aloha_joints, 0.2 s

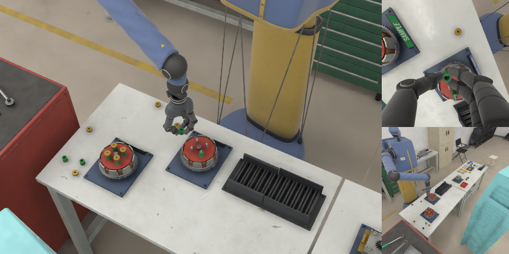R joints 91 16 -115 106 -67 -6 21, 646 24 156, 0 -1 -100, -92 39 0, 9, tips 0 -16 176, 15 15 178, -15 16 178. Torso joints 893. Base. Camera 1534 888 1749, -46 -41 -79, -65 76 -3
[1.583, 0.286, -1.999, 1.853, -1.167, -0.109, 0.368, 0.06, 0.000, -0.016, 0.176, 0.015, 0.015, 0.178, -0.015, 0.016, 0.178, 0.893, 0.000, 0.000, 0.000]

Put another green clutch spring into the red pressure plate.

[1.548, 0.221, -1.995, 1.844, -1.167, -0.135, 0.425, 0.00, 0.000, -0.009, 0.174, 0.015, 0.010, 0.176, -0.015, 0.010, 0.176, 0.908, 0.000, 0.000, 0.000]
